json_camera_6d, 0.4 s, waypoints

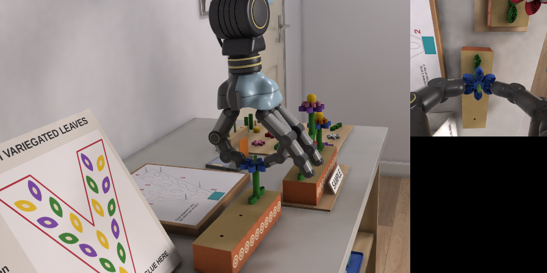R 95 52 915, 13 96 26, 88 1 -47, 37, tips 0 -32 158, 30 110 168, 0 28 160, -30 110 168. Camera 442, -7 -95 -29
{"arm": {"position": [0.095, 0.052, 0.915], "rotation": [0.455, -0.291, 0.842, 0.881, 0.012, -0.472], "gripper": 0.037, "thumb": [0.000, -0.032, 0.158], "index": [0.030, 0.110, 0.168], "middle": [0.000, 0.028, 0.160], "ring": [-0.030, 0.110, 0.168]}}

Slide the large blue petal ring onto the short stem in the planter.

{"arm": {"position": [0.095, 0.053, 0.915], "rotation": [0.455, -0.291, 0.842, 0.881, 0.012, -0.472], "gripper": 0.039, "thumb": [0.000, -0.033, 0.158], "index": [0.030, 0.110, 0.168], "middle": [0.000, 0.029, 0.160], "ring": [-0.030, 0.110, 0.168]}}
